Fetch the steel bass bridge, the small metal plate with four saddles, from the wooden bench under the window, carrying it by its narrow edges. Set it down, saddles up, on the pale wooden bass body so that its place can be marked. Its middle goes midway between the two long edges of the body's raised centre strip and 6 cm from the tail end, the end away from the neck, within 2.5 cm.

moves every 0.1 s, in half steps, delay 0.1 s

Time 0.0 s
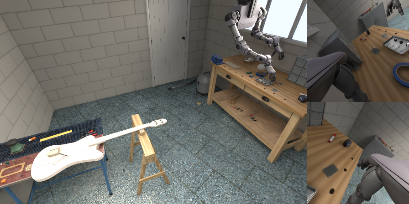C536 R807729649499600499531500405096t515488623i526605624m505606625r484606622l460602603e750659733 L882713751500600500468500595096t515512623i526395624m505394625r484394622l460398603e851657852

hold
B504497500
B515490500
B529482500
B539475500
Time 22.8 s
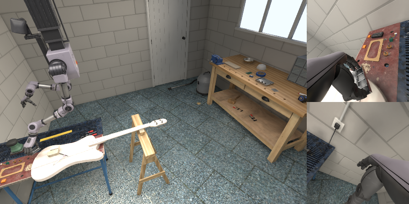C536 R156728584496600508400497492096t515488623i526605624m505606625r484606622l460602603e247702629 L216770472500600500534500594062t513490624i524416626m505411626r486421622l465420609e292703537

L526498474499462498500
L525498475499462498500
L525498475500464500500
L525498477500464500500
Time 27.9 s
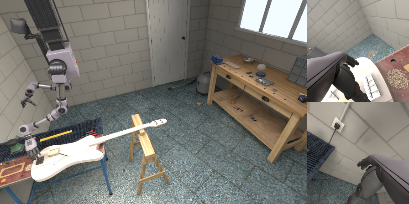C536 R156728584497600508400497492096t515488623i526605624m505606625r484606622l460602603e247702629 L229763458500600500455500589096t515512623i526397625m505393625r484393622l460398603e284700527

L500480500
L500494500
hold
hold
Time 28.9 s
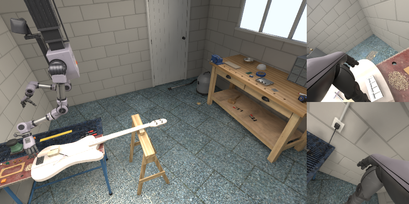C536 R156728584496600508400497492096t515488623i526605624m505606625r484606622l460602603e247702629 L229758458500600500455500589096t515512623i526397625m505393625r484393622l460398603e284700527

done
